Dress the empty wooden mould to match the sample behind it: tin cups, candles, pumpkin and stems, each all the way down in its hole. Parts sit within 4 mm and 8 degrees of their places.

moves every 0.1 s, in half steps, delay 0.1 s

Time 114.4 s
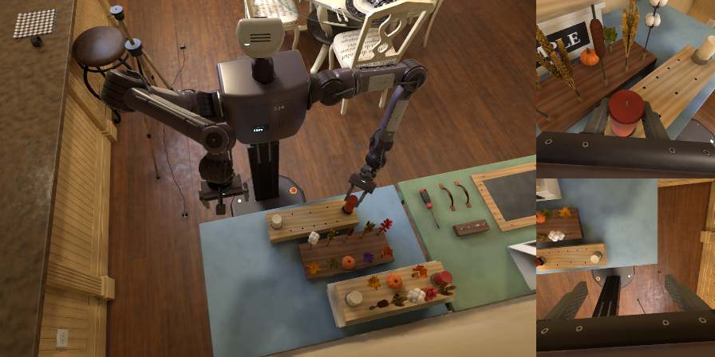C563 R462732342500600500402500481110e402657389 L582831380457564436417501556043e621717457

hold
hold
hold
L497506503
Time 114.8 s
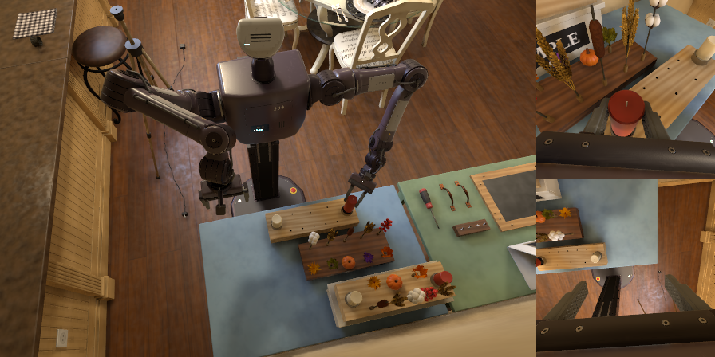C563 R462732342500600500402500481110e402657389 L581831380457564436417501556043e621717457

L497514503501500501500
L497518503
L497518503
L497522503
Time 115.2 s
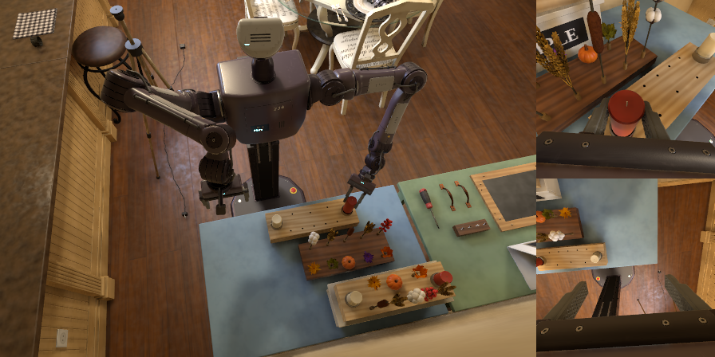C563 R462732342500600500402500481110e402657389 L581836380457564437417500556043e621721456

L496528501
L499532501
L499534501
L499534501
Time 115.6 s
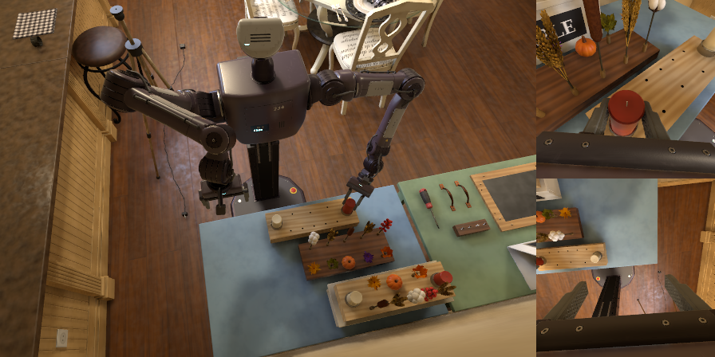C563 R462732342500600500402500481110e402657389 L581842380457564437417500556043e620727453

L497530503
L497516503
hold
hold
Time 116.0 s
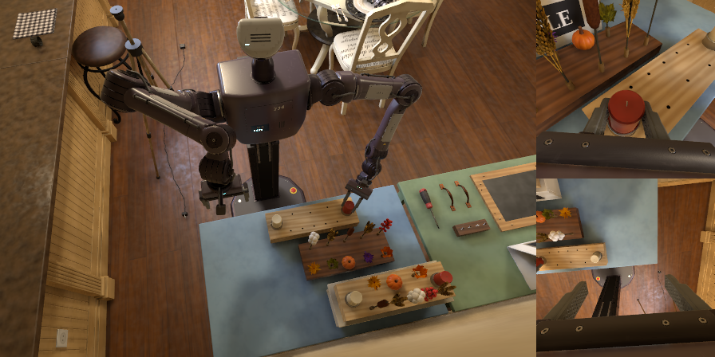C563 R462732342500600500402500481110e402657389 L581847380457564437417500556043e620731452

L499500501501500499517
hold
hold
hold
hold
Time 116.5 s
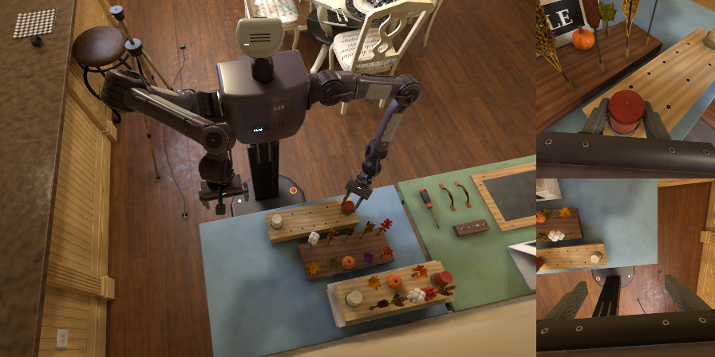C563 R462732342500600500402500481110e402657389 L581847380457565437417500556060e620731452

hold
hold
hold
L506480511
L513464524
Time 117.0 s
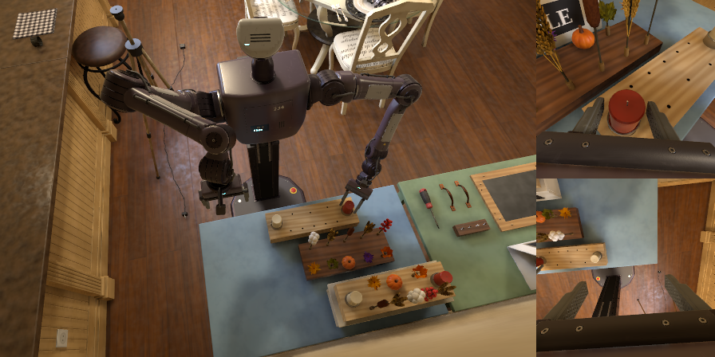C563 R462732342500600500402500481110e402657389 L582845381457565437417500556060e620729453

L518452533
L518446533500500500508
L511444514500502500500
L502442490501506499500
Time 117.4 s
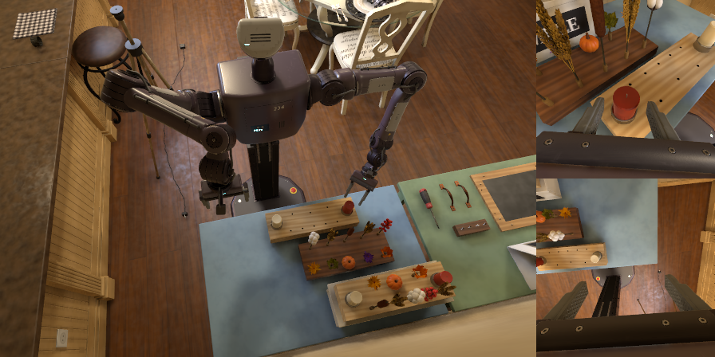C563 R462732342500600500402500481110e402657389 L586833386457565438418500557060e621717457

L490436462501510499500
L481430438501514499500
L474430425501514499500
L468432422500516500500
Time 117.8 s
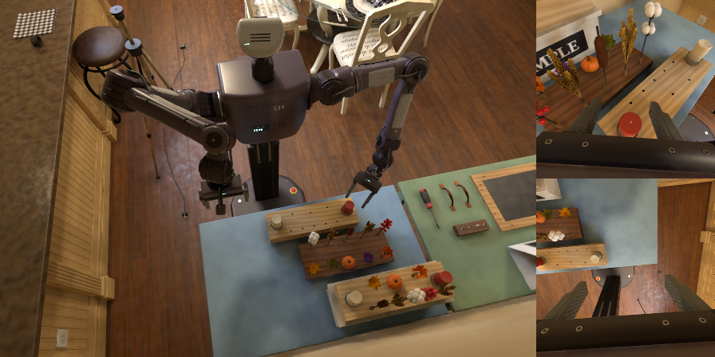C563 R462732342500600500402500481110e402657389 L582818372451566443424500565068e620711459

L465436422500518500500
L463440422501518499500
L461444420503520497500
L461446418504522496500
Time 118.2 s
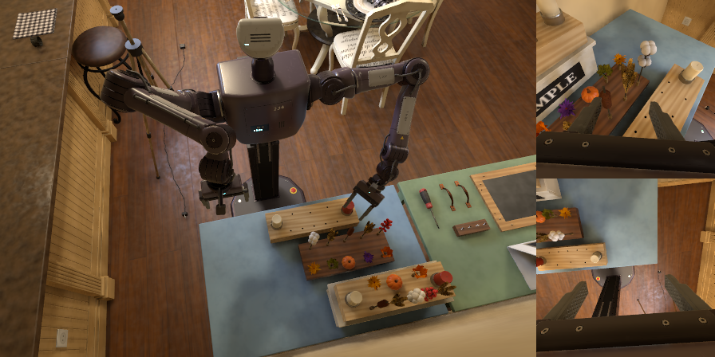C563 R462732342500600500402500481110e402657389 L574805354444567452434500576068e621717454

L464452415504524493500e505564422
L470460415507526490500e497564402
L479472425510526485500
L491490442513520482500
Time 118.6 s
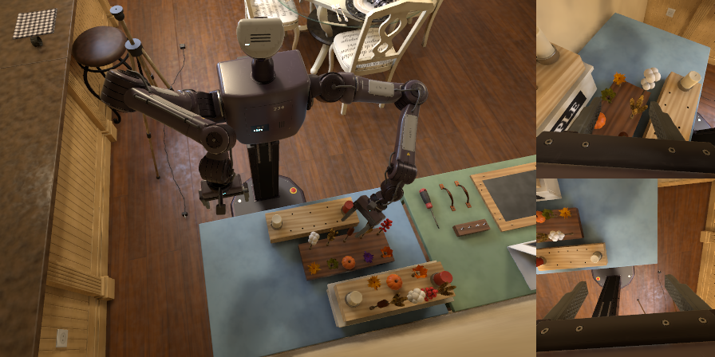C563 R462732341500600500402500481110e402657389 L569798336443575467450500586068e620730436

L505504456511516480500
L516520470510512479500
L530544479512506475500
L543564481513504470500
